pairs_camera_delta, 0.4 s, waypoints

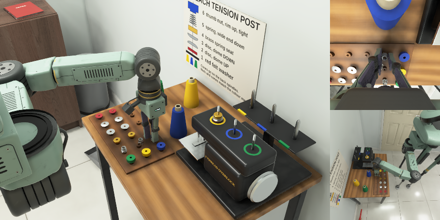R -37 74 1058, 4 80 59, 50 50 -70, 15. Base. Camera 715, -3 -80 -59

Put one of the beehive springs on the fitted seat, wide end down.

position x=+40 y=-72 z=-78 grip=-4 | base forward=+0 left=+0 turn_left=+0.0
